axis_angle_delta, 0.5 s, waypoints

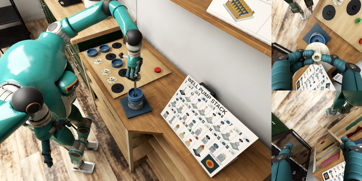R 254 -360 1135, 0 -1 -100, 0 100 -1, 126, tips 0 -75 146, 12 74 147, -12 74 147. L 479 69 1061, 1 0 -100, 37 93 0, 16, tips 0 19 129, 12 -15 131, -12 -13 131. Base. Camera 558 -613 1730, -7 66 -75, 99 10 -1

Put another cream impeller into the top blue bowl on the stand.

left position: 0.0 0.0 -2.8; rotation: -0.74 -0.59 -0.32 2.6; gripper: 1.2; thumb: 0.0 -0.2 -0.2; index: 0.0 0.2 -0.1; middle: 0.0 0.2 -0.1
base: 0.0 0.0 0.0
